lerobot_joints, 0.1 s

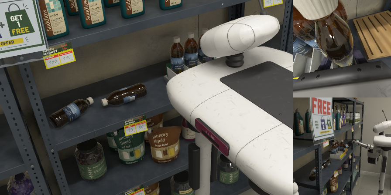R joints 101 89 -70 111 -96 55 14, 727 -333 1101, 82 -2 -58, -2 -100 0, 60. Torso joints 625. Base. Camera -525 587 1881, 77 -33 -54, -44 -89 -10
{"j1.pos": 101.0, "j2.pos": 89.1, "j3.pos": -70.4, "j4.pos": 111.1, "j5.pos": -95.7, "j6.pos": 54.9, "j7.pos": 13.9, "grip.pos": 55, "t1.pos": 624.7, "forward.pos": 0.0, "left.pos": 0.0, "turn_left.pos": 0.0}

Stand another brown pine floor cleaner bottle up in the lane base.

{"j1.pos": 101.0, "j2.pos": 89.1, "j3.pos": -70.4, "j4.pos": 111.1, "j5.pos": -95.7, "j6.pos": 54.8, "j7.pos": 13.9, "grip.pos": 74, "t1.pos": 624.8, "forward.pos": 0.1, "left.pos": -0.2, "turn_left.pos": 0.0}
